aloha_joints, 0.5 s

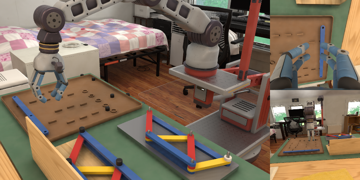R joints 1 56 50 0 66 -1, 1096 -13 111, 14 1 -99, 99 0 14, 29, tips 18 -23 147, 18 22 146, -18 23 146, -18 -23 146. Torso joints 291. Base. Camera 1381 802 508, -57 -71 -42, -78 62 1
[0.019, 0.983, 0.865, 0.008, 1.156, -0.021, 0.23, 0.018, -0.023, 0.147, 0.018, 0.022, 0.146, -0.018, 0.023, 0.146, -0.018, -0.023, 0.146, 0.291, 0.000, 0.000, 0.000]

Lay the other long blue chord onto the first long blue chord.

[0.133, 1.193, 0.525, 0.024, 1.245, -0.140, 0.23, 0.019, -0.023, 0.147, 0.018, 0.023, 0.146, -0.018, 0.023, 0.146, -0.018, -0.023, 0.146, 0.291, 0.000, 0.000, 0.000]
